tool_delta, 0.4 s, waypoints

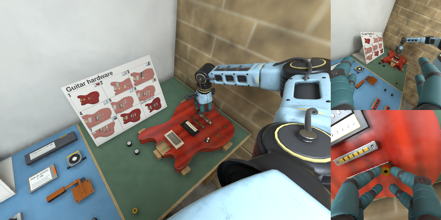R 187 585 516, 12 99 3, -26 0 97, 14, tips 18 -15 131, 19 15 131, -19 14 131, -19 -14 131. L -471 305 -61, 51 14 85, 82 -37 -44, 112, tips 19 66 131, 19 -66 131, -19 -66 131, -19 66 131. Base. Head -38 49. Camera 664, 0 75 66, 100 0 0

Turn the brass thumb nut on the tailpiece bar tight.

R509484499516500626486t500509496i500487494m500489495r500511495 L500500500500500500500 B500500500
